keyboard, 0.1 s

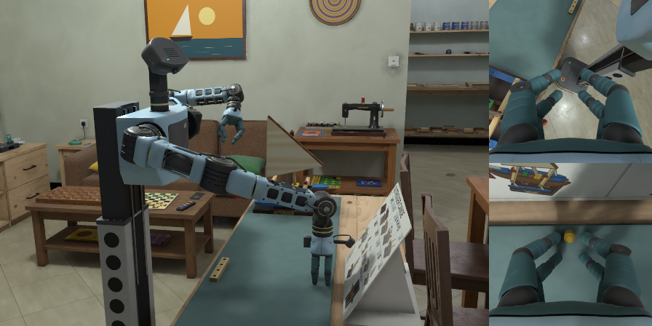R 212 663 1358, 0 100 0, -21 0 -98, 26, tips 19 -21 131, 19 21 131, -19 21 131, -19 -21 131. L -66 368 2015, -11 74 -66, -95 -26 -14, 26, tips 19 21 131, 19 -21 131, -19 -20 131, -19 20 131. Base. Camera 687, 0 23 97, 100 2 0

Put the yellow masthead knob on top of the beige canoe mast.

R> x6 thumb 0 5 0 index 0 -5 0 middle 0 -5 0 ring 0 7 0
